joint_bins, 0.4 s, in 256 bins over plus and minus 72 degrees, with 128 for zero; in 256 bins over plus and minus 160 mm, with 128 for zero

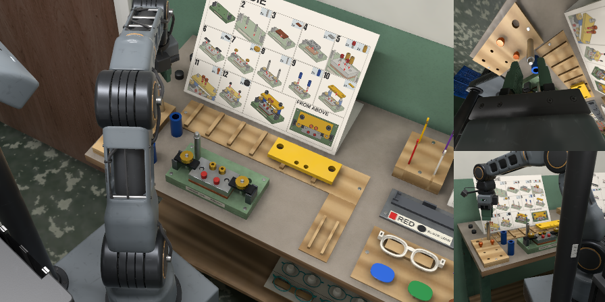R joints -41 19 91 0 70 148, 412 305 136, 0 0 -100, 95 -30 0, 29. Torso joints 360. Base. Camera -248 -487 1152, 47 41 -78, 67 -74 1

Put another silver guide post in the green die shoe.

129 131 132 128 121 127 79 128 128 128 128
